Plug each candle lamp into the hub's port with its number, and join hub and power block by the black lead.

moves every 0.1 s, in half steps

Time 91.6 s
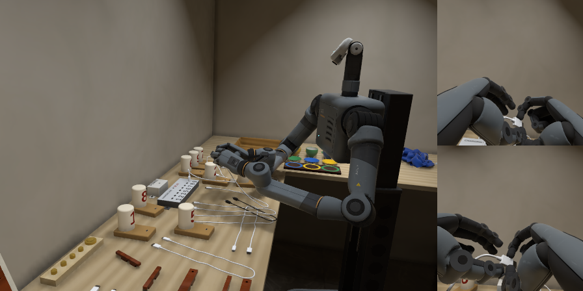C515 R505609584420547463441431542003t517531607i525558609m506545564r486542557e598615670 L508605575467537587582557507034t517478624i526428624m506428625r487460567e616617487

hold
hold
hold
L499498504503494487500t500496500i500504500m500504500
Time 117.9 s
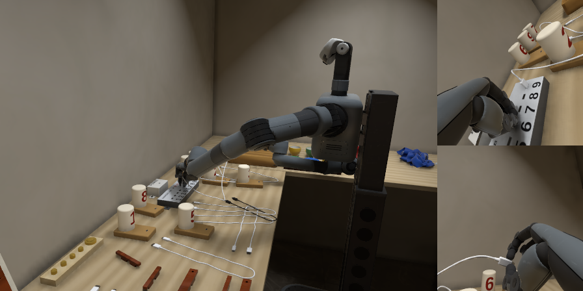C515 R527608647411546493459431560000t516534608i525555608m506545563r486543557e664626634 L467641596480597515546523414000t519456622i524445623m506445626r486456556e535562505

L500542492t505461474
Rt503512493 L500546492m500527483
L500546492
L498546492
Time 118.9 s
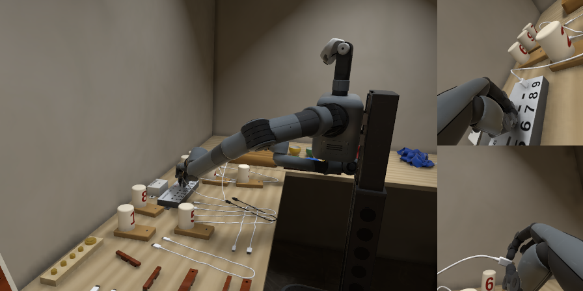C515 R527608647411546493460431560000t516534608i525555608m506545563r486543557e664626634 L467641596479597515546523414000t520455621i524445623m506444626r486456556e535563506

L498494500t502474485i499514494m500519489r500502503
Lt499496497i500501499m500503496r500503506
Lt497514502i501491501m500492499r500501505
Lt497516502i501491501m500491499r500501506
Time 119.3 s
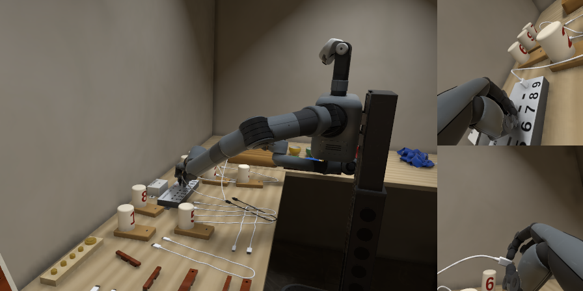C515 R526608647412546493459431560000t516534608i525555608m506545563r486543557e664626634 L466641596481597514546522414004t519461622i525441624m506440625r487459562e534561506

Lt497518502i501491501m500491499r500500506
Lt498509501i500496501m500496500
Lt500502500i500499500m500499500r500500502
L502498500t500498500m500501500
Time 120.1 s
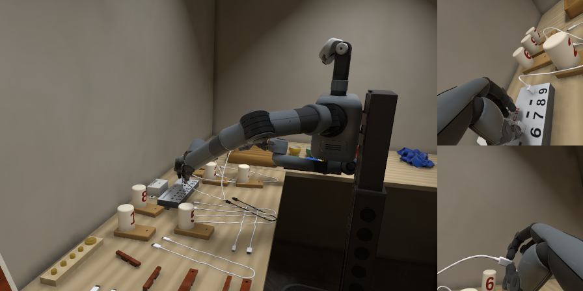C515 R526608647412546493459431560000t516534608i525555608m506545563r486543557e664626634 L466634596480597514546522414023t516473624i525433625m506433624r487459567e535556505

L500454500
hold
L500500500
hold
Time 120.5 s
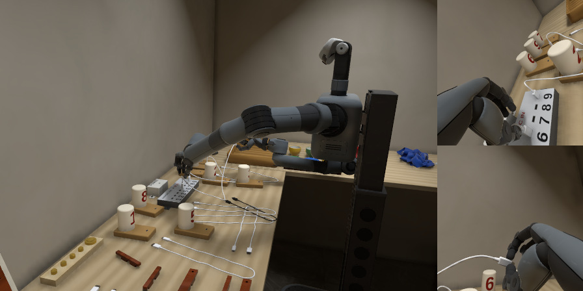C515 R526608647412546493459431560000t516534608i525555608m506545563r486543557e664626634 L466628596481597514546522414025t516474624i525432625m506433624r487459567e535551504

hold
hold
R482500484e480510523 L500474500t500504500i500496500m500495500
R462500466e456516543 L500448500
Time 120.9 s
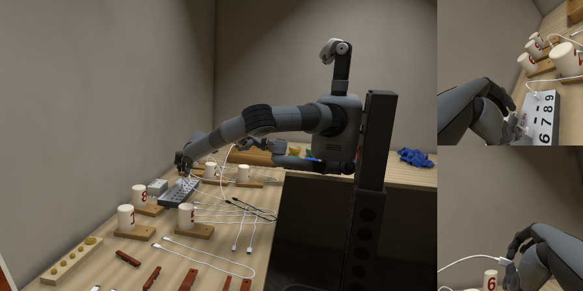C515 R524608644411546493459431560000t516534608i525555608m506545563r486543557e662627636 L466624596480597515546522414029t516476624i526430625m506430624r487460567e535550504

R448500452502500500500e437518547 L500428502502500500500
R445500447e428514543 L507422505505498497500
R448500450e427510541 L515426505515496493500
R458500458e437504539 L529436512526494488500
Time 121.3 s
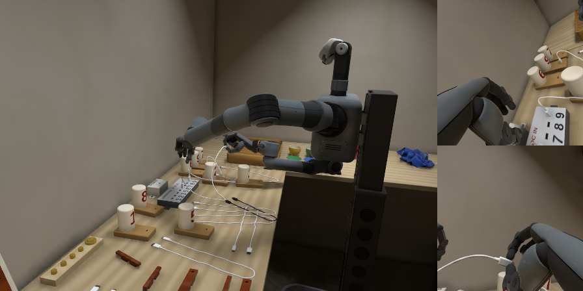C515 R512608634412546494459430559000t516534608i525555608m506545563r486543557e648630645 L469608597483596522549527417033t516478624i526428625m506428624r487460567e538542501

R476500477e462502525 L545452517536492486500
Ri499493497e488500509 L554464523542492485500
L557476524543492482500
R502498500 L554484523543490482500
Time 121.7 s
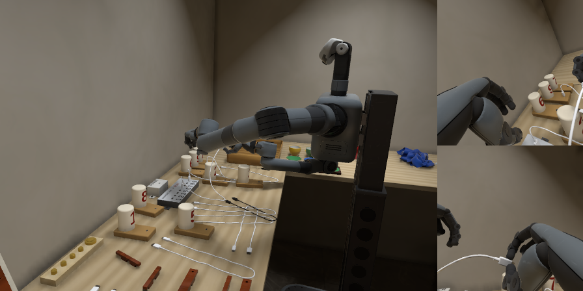C515 R510608632412546493459431559000t516534608i525555609m506545563r486543557e643630649 L481601603492587549558544431033t516478624i526428625m506428624r487460567e544550492

L552488523543490482500
L553490525543490482500
L555490525545490482500
L561490525547488483500
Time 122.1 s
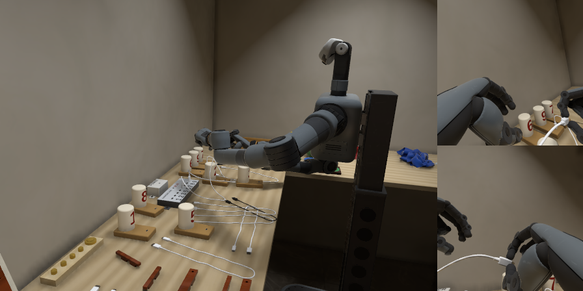C515 R510608632412546493459431559000t516534608i525555609m506545563r486543557e643630648 L493598609499568573569554451033t516478624i526428625m506428624r487460567e552571486

L563490527549488483500
L559494528543488482500
R500500500 L554502529538490485500
L547518537530492489500
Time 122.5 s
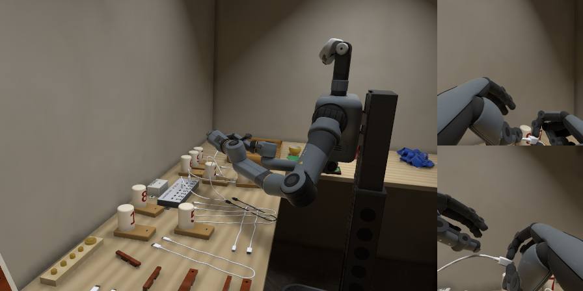C515 R510608632412546493459431559000t516534608i525555609m506545563r486543557e643630648 L505597616499543590578557474033t516478624i526428625m506428624r487460567e568601490

L535532539523494491500
L518544535
L506540525
L501522512
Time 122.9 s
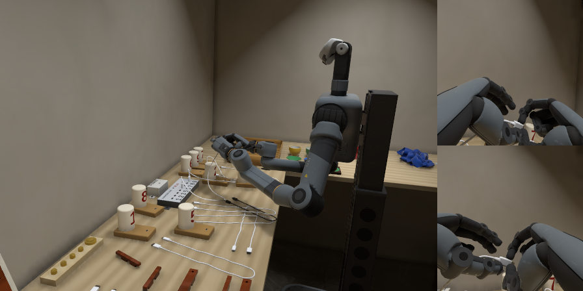C515 R510608632412546493459431559000t516534608i525555609m506545563r486543557e643630648 L509605622499537593580556479033t516478624i526428625m506428624r487460567e579616501

hold
hold
hold
L500500500
hold
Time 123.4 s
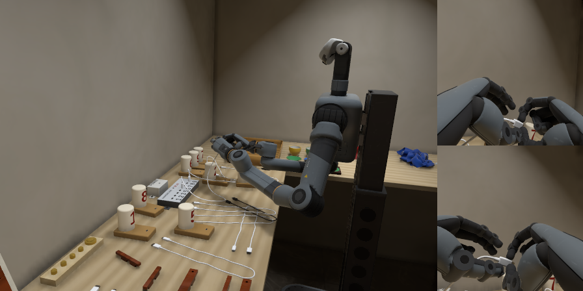C515 R510608632412546493459431559000t516534608i525555609m506545563r486543557e643630648 L509605622499537593580556479033t516478624i526428625m506428624r487460567e579617502

R500502502 L498502500
hold
hold
hold
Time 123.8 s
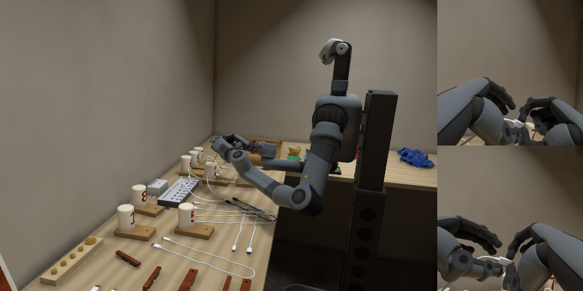C515 R510609632412546493459431559000t516534608i525555609m506545563r486543557e643630649 L509605622499537593580556479033t516478624i526428625m506428624r487460567e579617502

R498496502499496488500e492500510
R499494504497492476500e482498529
R498494502495488466500e469494544
R497498505495486460500
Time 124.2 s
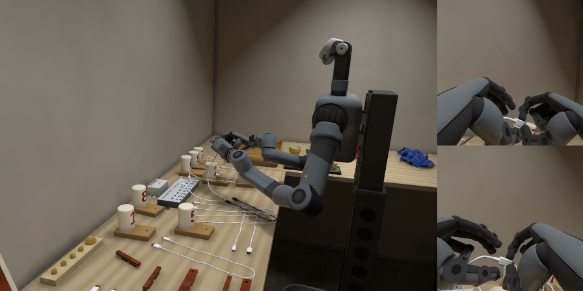C515 R510608632423562486443442558000t516534608i525555609m506545563r486543557e639630654 L509605622499537593580556479033t516478624i526428625m506428624r487460567e579617502

R497496503494482456500
R497496503493482452500
R494496501495480448500e421482532
R494496501495480448500
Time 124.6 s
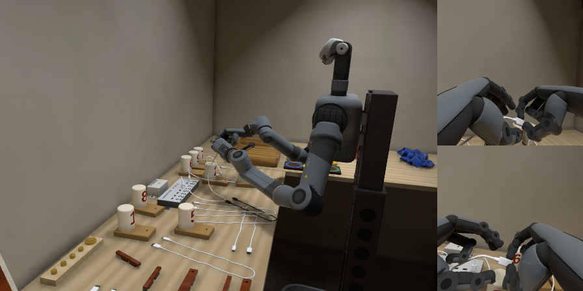C515 R510609632452583473418469549000t516534608i525555609m506545563r486543557e626627661 L509605622499537593580556479033t516478624i526428625m506428624r487460567e579617502

R494498501493480448500
R494498501493480448500e415464521
R494498501493480450500
R492500502493482450500e419456512
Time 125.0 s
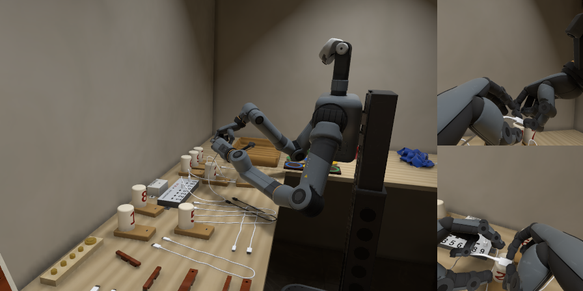C515 R510609632490593463407505536000t516534608i525555609m506545563r486543557e608620665 L509605622499537593580556479033t516478624i526428625m506428624r487460567e579617502

R494502499493482448500e423448521
R494500501495480450500
R494500501494482454500e438446514
R496502499493484461500e449446522
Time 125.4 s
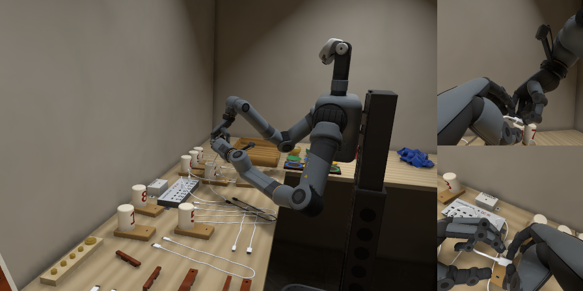C515 R511609631529587461411539522000t516534608i525555609m506545563r486543557e592609668 L509605622499537593580556479033t516478624i526428625m506428624r487460567e579617502

R496502501495486466500e461448525
R498502500496490472500e467456520
R500500500498496484500
R500500500499498494500
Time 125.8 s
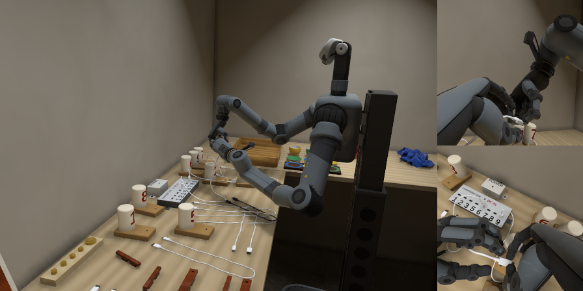C515 R511609631545580461417554515000t516534608i525555609m506545563r486543557e586600672 L509605622499537593580556479033t516478624i526428625m506428624r487460567e579617502

hold
hold
hold
R500498500503506514500e515504521
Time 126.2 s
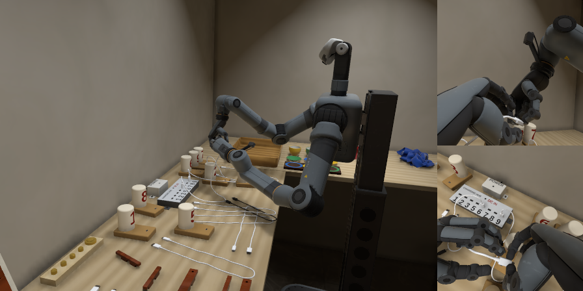C515 R511609631544581461417553515000t516534608i525555609m506545563r486543557e586600672 L509605622499537593580556479033t516478624i526428625m506428624r487460567e579617502

R502498500504510526500e531508536
R506498501503512534500
R506496501504516538500
R506496501506518544500
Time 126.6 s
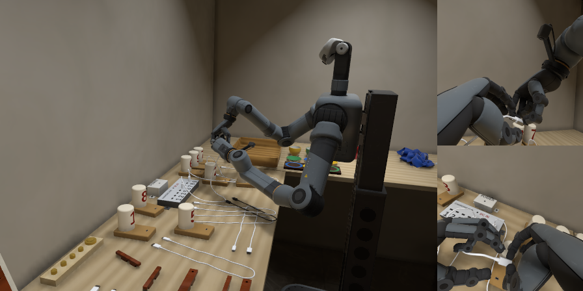C515 R510609632517590461408529527000t516534608i525555609m506545563r486543557e594604678 L509605623499537593580556479033t516478624i526428625m506428624r487460567e579617502

R506498499507518548500
R507500496507520550500
R508502498507520550500e571546496
R508502498507520550500
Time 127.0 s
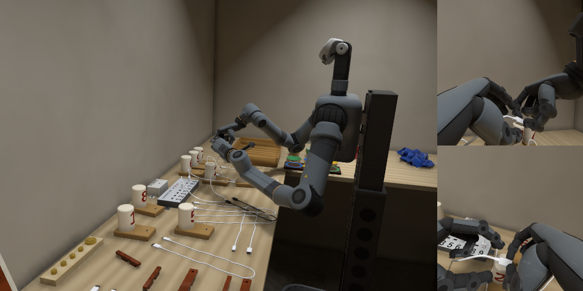C515 R510609632477591466409493541000t516534608i525555609m506545563r486543557e608613679 L509605622499537593580556479033t516478624i526428625m506428624r487460567e579617502

R507502496505520550500
R507502496505518550500
R505506497507520550500
R505506497507520550500
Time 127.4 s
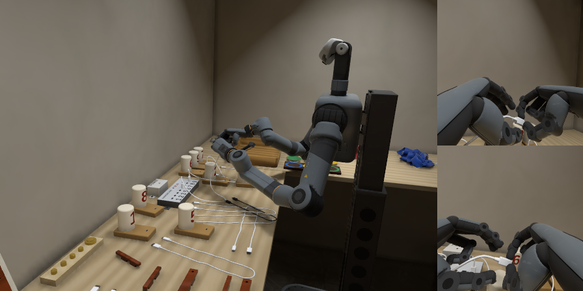C515 R510608632441578477425460553000t516534608i525555609m506545563r486543557e623621676 L509605622499537593580556479033t516478624i526428625m506428624r487460567e579617502

R505508495507520550500e559524470
R503508495506518546500e547520473
R501508496505516542500e533516474
R500508498504514536500
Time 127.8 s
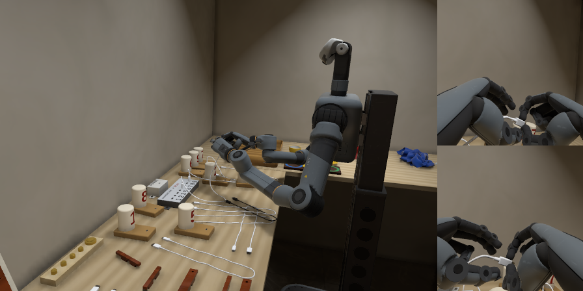C515 R511608632417555489450436559000t516534608i525555609m506545563r486543557e633625670 L509605622499537593580556479033t516478624i526428625m506428624r487460567e579617502

R498508498504510528500
R498506498502506516500
hold
R500500500500500502500
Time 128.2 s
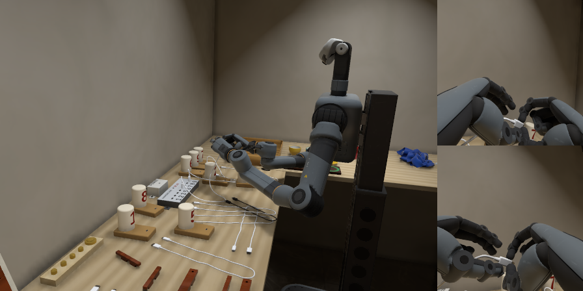C515 R510609632411546493460431560000t516534608i525555609m506545563r486543557e635626668 L509605622499537593580556479033t516478624i526428625m506428624r487460567e579617502

hold
hold
L500498500492500512500t500496500i500503500m500502500
L502498502483498526500t501495500i500502500m500501500
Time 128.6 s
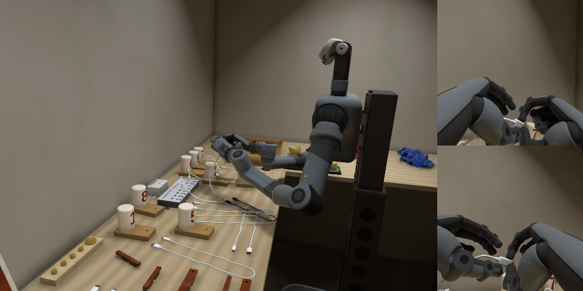C515 R510609632411546493460430560000t516534608i525555609m506545563r486543557e635626668 L509605622496540591577560477031t516476624i526430625m506429624r487460567e579616502

L505498503475498534500t501486497i500506499m500506498r500500498
L507496503472496539500t500499500i500501500m500501500r500501500
L505496503469496544500t501491498i500505499m500505499r500500499
L505498503465496547500t500506501i500499500m500500501r500500501
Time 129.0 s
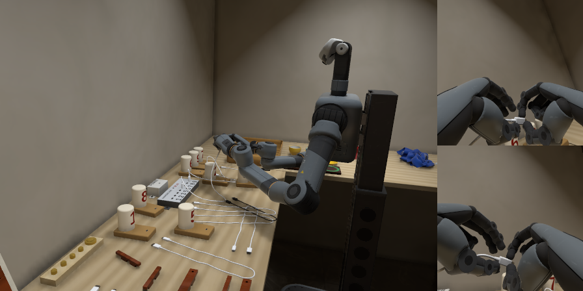C515 R510608632411546493460430560000t516534607i525555609m506545563r486543557e635626668 L509605623479556580557574464018t517468622i525434624m506433624r487460566e574612499

L507498503465498547500
L507498503465498547500i500498501
L505500505466496549500
L505500505466496549500e455452490
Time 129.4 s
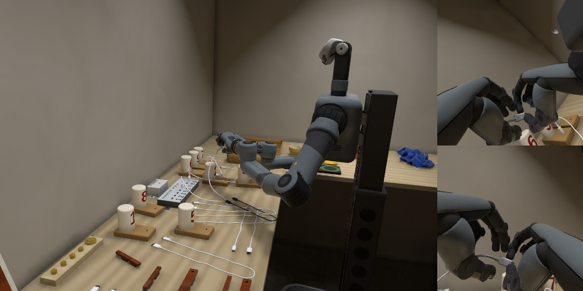C515 R510609632411546494460430560000t516534607i525555609m506545563r486543557e635626668 L509605623455562564530578445026t517474623i525432625m506432624r487460567e565604495

L507502505465496547500
R500498500 L507504505465498547500
L505506505465498547500
L507506505465498547500
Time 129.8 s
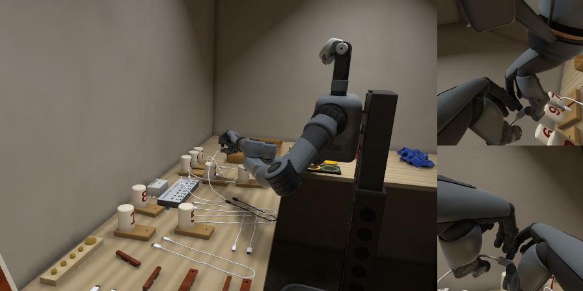C515 R510609632411546494460431560000t516534608i525555609m506545563r486543557e635625668 L509604623431556546505568427026t517475623i525432625m506432624r487460567e556594494

L507508505465496545500
L505510505465496545500e467474516
Rt504512493i499492496 L505512505463498545500
L505514505463498545500
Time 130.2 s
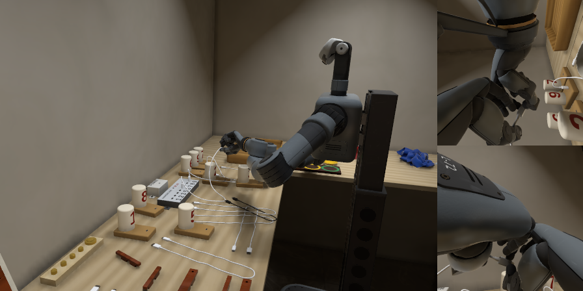C515 R510610632411546494460431560000t516534608i525555610m506545563r486543557e635625668 L510604623413538532487545412026t517475623i525432625m506432624r487460567e550588497

L503514505463496545500
L501516504463496547500t499500500
L503516503463496545500i500499500
Rt502510495i499490493 L503520505463496545500e482500522
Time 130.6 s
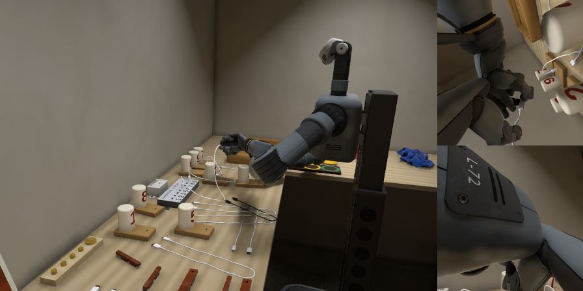C515 R510611633410544493461430560000t516534608i525555610m506545563r486543557e635625669 L510603623404514523480518404024t518475623i525432625m506436624r487460567e546587500

L503522505472498533500m500495501e488502519
L503526503t498500501i500499500e495506513
Lm500491502
Lm500490502
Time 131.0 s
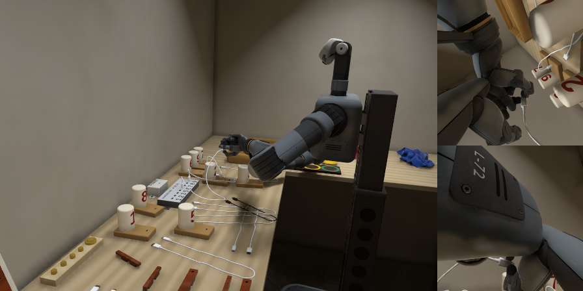C515 R510612633409541492463428559000t515534608i525554609m506545563r486543557e636625670 L510603623403509522479511403024t516475624i526431625m506438624r487460567e544585502

Lt501500500m500489502
Lm500488502
Lt501500499m500487501
Li500501499m500487501
L501524504492498508500t500501500i500500499m500486501
